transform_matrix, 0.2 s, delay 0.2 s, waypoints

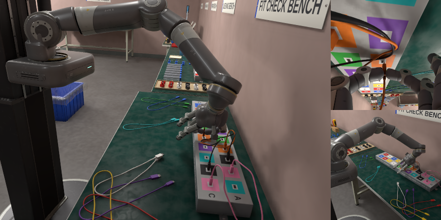R 657 76 826, -18 52 -84, -97 -23 6, 3, tips 0 -16 158, 30 94 177, 0 10 160, -30 94 177. Base. Camera 689 -799 1280, -20 90 -39, 97 24 6
matrix: 0.160 -0.971 -0.176 0.657 -0.822 -0.229 0.521 0.076 -0.546 0.062 -0.836 0.826; gripper: 0.003; thumb: 0.000 -0.016 0.158; index: 0.030 0.094 0.177; middle: 0.000 0.010 0.160; ring: -0.030 0.094 0.177
base: 0.000 0.000 0.000

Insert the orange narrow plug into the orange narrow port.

matrix: 0.159 -0.971 -0.176 0.657 -0.822 -0.229 0.521 0.076 -0.546 0.061 -0.835 0.823; gripper: 0.001; thumb: 0.000 -0.010 0.155; middle: 0.000 0.000 0.154
base: 0.000 0.000 0.001
